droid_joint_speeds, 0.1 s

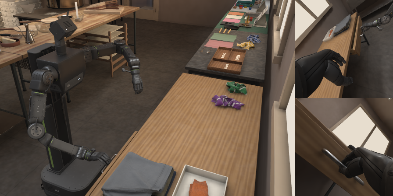R joints 6 37 -46 76 -102 -47 144, 531 -266 730, 85 -1 -53, 53 1 85, 0, tips 13 33 103, 18 43 105, 2 42 104, -11 45 102, -24 48 92. L joints 92 70 -97 118 90 -48 -2, 475 212 972, 0 0 -100, -65 76 0, 44, tips 13 -11 105, 18 -68 106, 3 -68 106, -11 -68 102, -23 -70 92. Torso joints 714. Base. Camera 1174 -1249 1836, -33 80 -49, 92 39 1

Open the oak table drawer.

[-0.23, 0.11, 0.02, 0.24, 0.02, -0.13, -0.08, 1.00, 0.000, 0.000, 0.000, 0.000, 0.000, 0.000, 0.000, 0.000, 0.000, 0.000, 0.000, 0.000, 0.000, 0.000, 0.000, 0.00, 0.00, 0.00, 0.00, 0.00, 0.00, 0.00, 0.44, 0.000, 0.000, 0.000, 0.000, 0.000, 0.000, 0.000, 0.000, 0.000, 0.000, 0.000, 0.000, 0.000, 0.000, 0.000, 0.000, 0.000, 0.000, 0.00]
